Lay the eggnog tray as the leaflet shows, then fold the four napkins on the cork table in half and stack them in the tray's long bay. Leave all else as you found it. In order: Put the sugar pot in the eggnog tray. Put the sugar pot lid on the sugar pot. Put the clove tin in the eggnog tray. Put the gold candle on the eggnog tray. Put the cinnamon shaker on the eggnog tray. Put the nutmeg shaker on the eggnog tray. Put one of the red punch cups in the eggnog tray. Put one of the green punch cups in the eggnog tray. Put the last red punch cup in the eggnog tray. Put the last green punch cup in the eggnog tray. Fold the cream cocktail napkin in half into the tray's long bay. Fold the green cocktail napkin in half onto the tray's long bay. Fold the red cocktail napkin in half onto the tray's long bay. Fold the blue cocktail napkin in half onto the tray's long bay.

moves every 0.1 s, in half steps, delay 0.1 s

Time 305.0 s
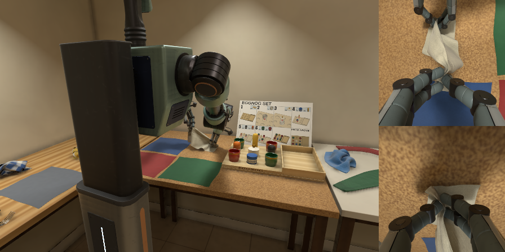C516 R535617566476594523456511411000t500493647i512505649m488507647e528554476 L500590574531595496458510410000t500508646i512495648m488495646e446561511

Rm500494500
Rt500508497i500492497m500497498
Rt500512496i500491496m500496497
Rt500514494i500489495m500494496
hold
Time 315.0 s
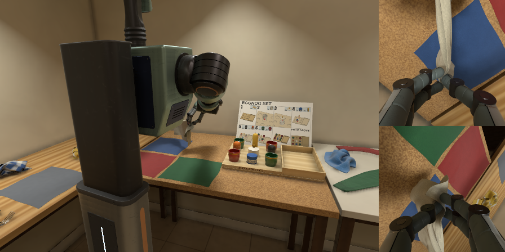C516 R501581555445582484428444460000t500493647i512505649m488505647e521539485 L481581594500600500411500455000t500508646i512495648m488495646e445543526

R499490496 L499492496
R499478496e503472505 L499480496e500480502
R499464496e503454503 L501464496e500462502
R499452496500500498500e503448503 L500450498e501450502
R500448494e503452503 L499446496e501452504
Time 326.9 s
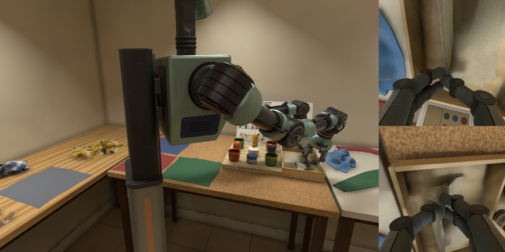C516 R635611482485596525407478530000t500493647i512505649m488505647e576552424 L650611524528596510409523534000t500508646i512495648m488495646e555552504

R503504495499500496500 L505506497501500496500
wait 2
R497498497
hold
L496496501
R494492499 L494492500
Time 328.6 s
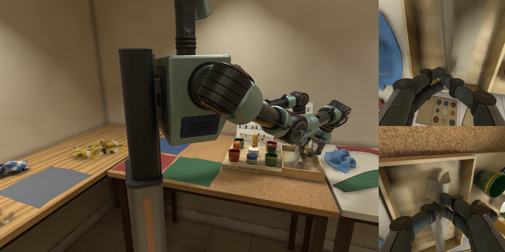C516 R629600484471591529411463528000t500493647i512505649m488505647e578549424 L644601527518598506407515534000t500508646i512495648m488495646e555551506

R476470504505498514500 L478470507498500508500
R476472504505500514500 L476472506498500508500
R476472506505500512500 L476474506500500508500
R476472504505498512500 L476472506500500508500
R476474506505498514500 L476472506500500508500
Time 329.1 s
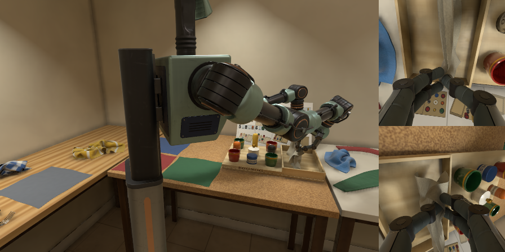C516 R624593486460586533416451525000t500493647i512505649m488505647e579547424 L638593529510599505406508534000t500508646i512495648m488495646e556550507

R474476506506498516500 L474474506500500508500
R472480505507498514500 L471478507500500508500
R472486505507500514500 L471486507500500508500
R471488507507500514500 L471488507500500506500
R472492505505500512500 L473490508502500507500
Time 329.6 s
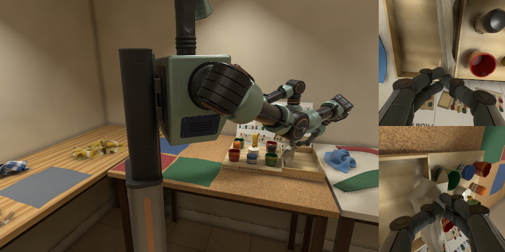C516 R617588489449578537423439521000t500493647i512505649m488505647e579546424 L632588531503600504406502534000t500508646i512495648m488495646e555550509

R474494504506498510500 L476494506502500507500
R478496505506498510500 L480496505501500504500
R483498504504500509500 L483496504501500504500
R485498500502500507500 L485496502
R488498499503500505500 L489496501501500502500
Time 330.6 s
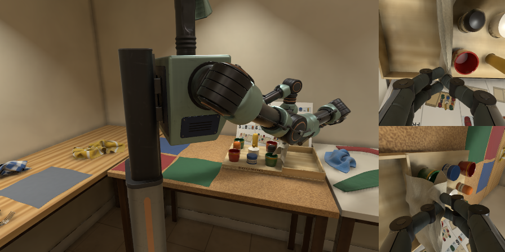C516 R611587491441570540430430517000t500493647i512505649m488505647e578549424 L625587533498600506406496533000t500508646i512495648m488495646e553553509

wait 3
R499502496499500498500 L499504498500500498500
R500508494499500496500 L500510498499500496500
R501514494498500493500 L503514497500500494500
R503518495498500493500 L505516497500500494500
R508518494498502493500 L509516496500500494500
R510516492498502493500 L512516495500500492500
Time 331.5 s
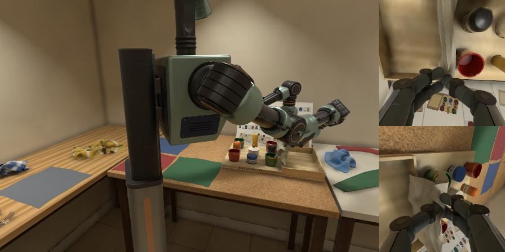C516 R612590490443573539427434518000t500493647i512505649m488505647e577550424 L627590533501600506406499534000t500508646i512495648m488495646e552555509

R511514490496500491500 L512516493
R513512491496500491500 L512514493501500494500
R513512491496502491500 L516512494501500494500
R515512491496502491500 L515512491501500494500
R515512491497500489500 L515512491501500494500
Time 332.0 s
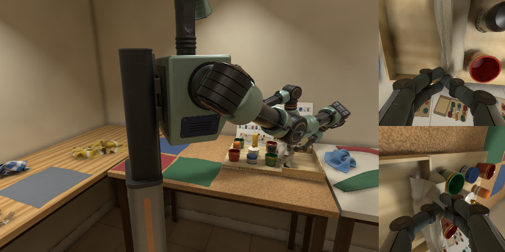C516 R616595489449578537423440521000t500493647i512505649m488505647e578549424 L631595531507600506406504533000t500508646i512495648m488495646e552556508

R513510491499500489500 L514514493501500494500
R513512491497502489500 L514512493501500494500
R513512491496502491500 L514512493502500492500
R513512491496502491500 L514512493502500492500
R515512491497502489500 L514514493501500494500
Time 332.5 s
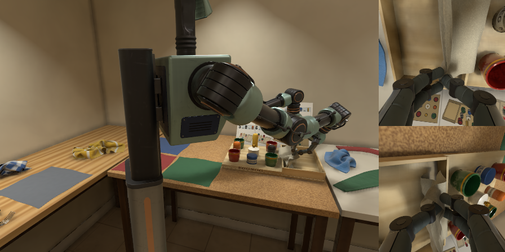C516 R621599487457583535418448523000t500493647i512505649m488505647e578550423 L636599530512599507406509533000t500508646i512495648m488495646e552556507

R515514491497500489500 L514512493501502494500
R513512491497500489500 L514512493502502492500
R512512493497502489500 L514514493502500492500
R510514492496502491500 L514514493501500494500
R512514493496500491500 L514514493501500494500
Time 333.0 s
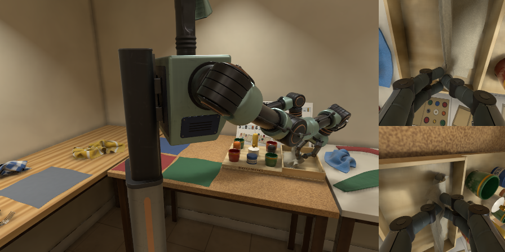C516 R625603485466588533414457526000t500493647i512505649m488505647e577551423 L640604528518598508407514534000t500508646i512495648m488495646e552556505

R513512491497500489500 L512514495501500494500
R513514491497502489500 L512516495502500492500
R510514492496502491500 L512516493500500492500
R508514492498500493500 L510514494500500494500
R508514494498500493500 L509512496501500494500
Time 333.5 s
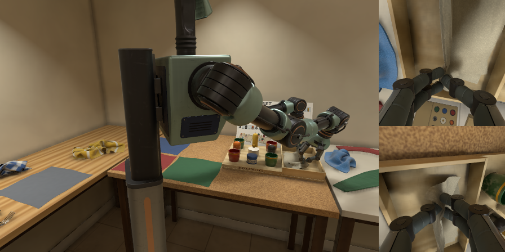C516 R630608483474592530410466528000t500493647i512505649m488505647e577551423 L645608527524597509408519534000t500508646i512495648m488495646e553556504

R508512494498502493500 L507512496501500494500
R505508495498502493500 L505512495501500496500
R501508494500500494500 L503508497501500496500
R499506496499500496500 L502504499
L499502498500500498500
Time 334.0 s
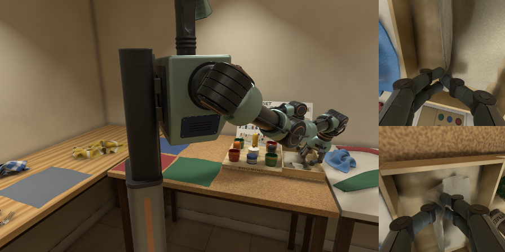C516 R632612483480594528409471529000t500493647i512505649m488505647e576552423 L647612526527596510409523534000t500508646i512495648m488495646e553556504

hold
hold
hold
R499496498t500512494 L500496500t500491496
R501496496500500498500t500505496i500496496m500499498 Lt500497497i500502498m500499499
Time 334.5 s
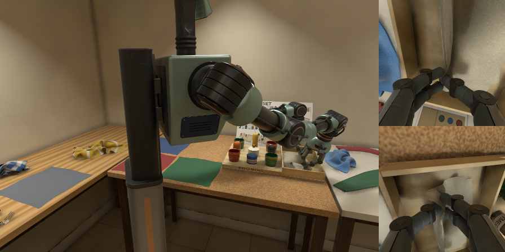C516 R632612482480594527409472530000t500493647i512505649m488505647e576552423 L648613525528595510409523534000t500508646i512495648m488495646e552556504

R503494495t500492498i500509498m500510499 L502494499t500508499i500490499m500489500
R501494494499500498500t500483499i500518498m500517499 L503494497t500516499i500484499m500482500
R503492495499500496500t500481500i500518499m500518500 L505492495t500517501i500482500m500482501
R503492495499500496500t500487500i500514500 L505492495t500511500i500487500
R503492495499500496500t500495500m500506500 L505492497
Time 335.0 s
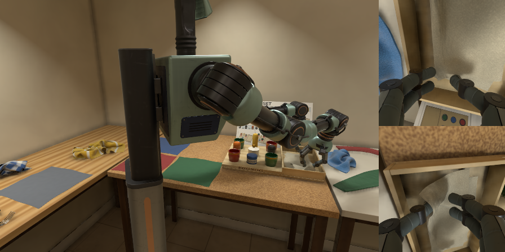C516 R634611482483595527408475530025t500478645i512520646m488520646e576552423 L649612525528595510409523534025t500523646i512481646m488479646e554554504

R503492495499502496500m500502500 L503492497m500498500
R501494496i500501500 L503492497
R501492496499500498500 L501494496
R503492497499500496500 L500494498499502498500
R501492496 L500492498
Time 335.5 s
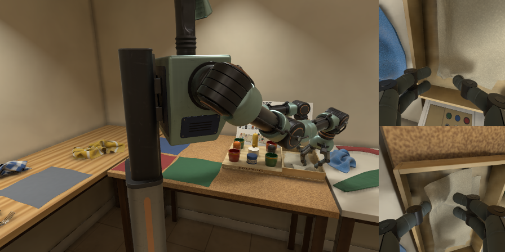C516 R636610481486596526407478531032t500475645i512524646m488524646e576553423 L651611525528595510409524534031t500525645i512476646m488476647e556550504

R501490496499500498500 L500488498
R503486495499500498500 L503484495502498499500
R505480495 L505480495
R508476494499500498500 L507476496
R506470493 L505470495
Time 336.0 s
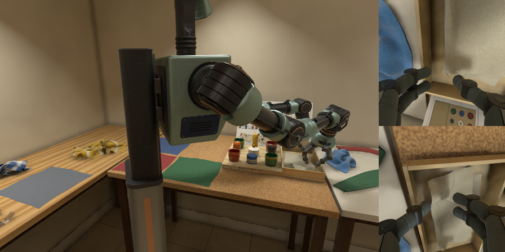C516 R637607480488596525407480531032t500475645i512524646m488524646e576552423 L653607524529595510409524534031t500525645i512476646m488476647e557549504

R503466497500500498500 L503466497
R499464498 L498464500
R494466499 L494464500500500502500
R490470498 L492468500
R490474500500500502500 L491472502500500502500
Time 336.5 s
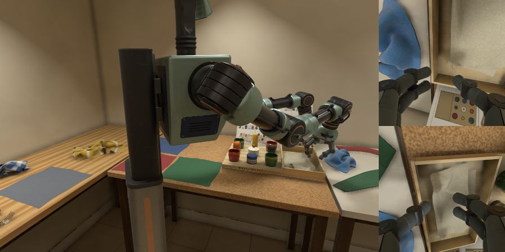C516 R638599480489596525407481531032t500475645i512524646m488524646e576551424 L654599524529595510409524534031t500525645i512476646m488476647e558546504

R492476500 L489476501499500504500
R494478499501500502500 L491478502
R492482498 L493480502
R494484499 L494484500500500502500
R494486499 L494486500
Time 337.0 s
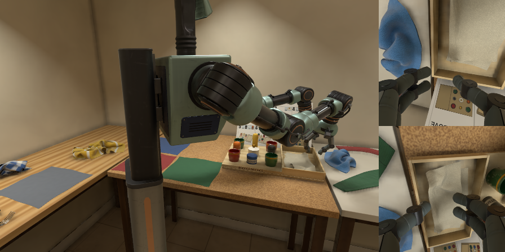C516 R637593480487596526407479531032t500475645i512524646m488524646e576551424 L653593525527596509409522534031t500525645i512476646m488476647e558545504

R494488499 L494490500
R496494499 L494494499
hold
hold
hold
L490504500500500502500t500496500i500505500m500505500
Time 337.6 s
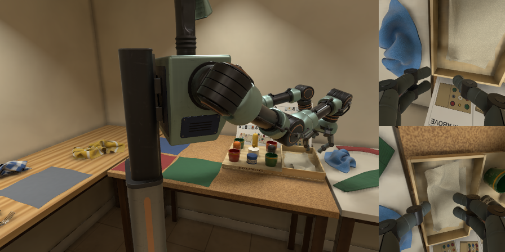C516 R636592480487596525407479531032t500475645i512524646m488524646e576551425 L652592525526596509409522534031t500525645i512476646m488476647e559544505

L481512501
L473520501499500504500t500496500m500505500
L467524500499500506500t500496500i500505500m500505500
L465526499500500506500t500496500i500505500m500505500
L465528501501500504500t500496500m500505500
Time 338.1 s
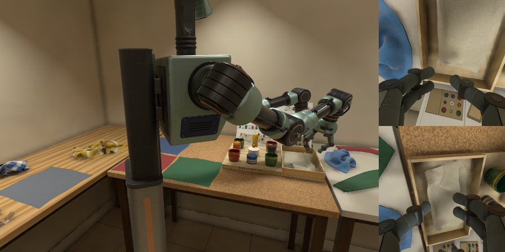C516 R636592480487596525407479531032t500475645i512524646m488524646e576551425 L647597526523597508408519534020t500520645i512482646m488482647e556550504

L467528500501500504500t500496500i500505500m500505500
L469530500499500506500t500496500i500505500m500505500
L473532501499500506500t500496500i500505500m500505500
L475534502501500504500t500496500i500505500m500505500
L477536500t500496500i500505500m500505500
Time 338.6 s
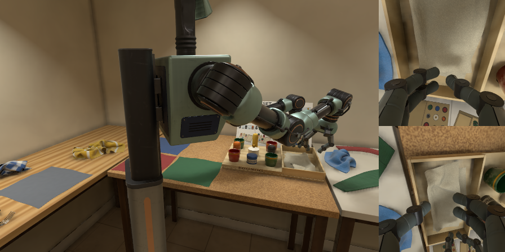C516 R636592480487596525407479531032t500475645i512524646m488524646e576551425 L639606526518598508407514534008t500514645i512489647m488489647e551558504

L484534500500500502500t500496500i500505500m500505500
L485532500t500496501i500505500m500505500
L490526500t500496501
L494518500t500496500
L496512499t500497499i500503499m500503499
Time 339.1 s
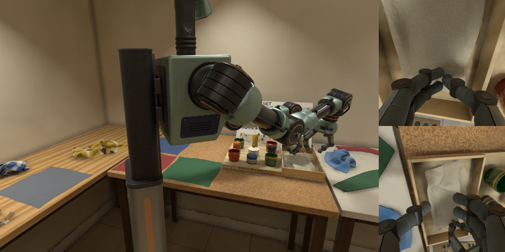C516 R636592480487596525407479531032t500475645i512524646m488524646e576551425 L635615527517598508407513534000t500508646i512495647m488495647e548563504

L496504499t500494497i500505498m500505498
Lt500493497i500506498m500506498
Lt500496498i500503499m500503499
Lt500499499i500501499m500501499
hold
L498500500t500498499
L498502500
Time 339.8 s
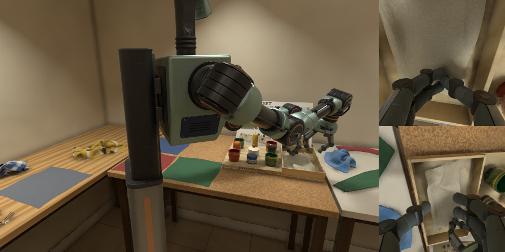C516 R636592480487596525407479531032t500475645i512524646m488524646e576551425 L635616527517598508407513534000t500506645i512497646m488497646e547563504

L499502498
Li500502500
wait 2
L496498499
L496500499
hold
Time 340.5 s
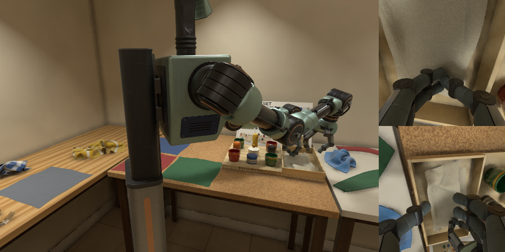C516 R636592480487596525407479531032t500475645i512524646m488524646e576551425 L635617527517598508407513534000t500506645i512497646m488497646e548563504

L498500500
hold
hold
hold
L497500497
hold
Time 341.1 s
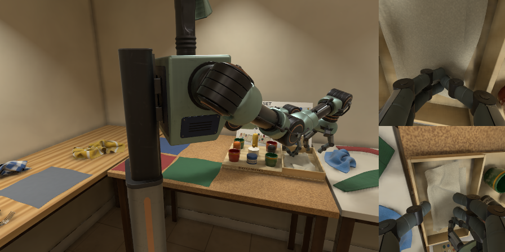C516 R636592480487596525407479531032t500475645i512524646m488524646e576551425 L635618527517598508407513534000t500506645i512497646m488497646e548563504

Lt500496499i500503499m500504499
L498500500t500493497i500506498m500506498
hold
hold
L500498502
L501498504
